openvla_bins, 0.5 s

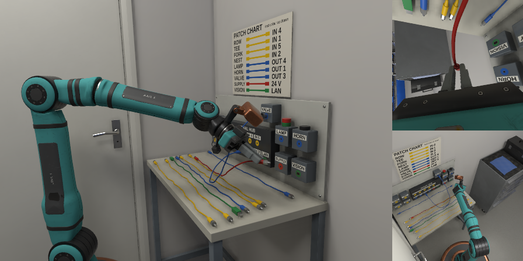R 192 88 846, 72 62 -33, 53 -17 83, 12. Camera 406, -3 -98 -18

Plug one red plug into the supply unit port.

143 98 157 126 56 117 1
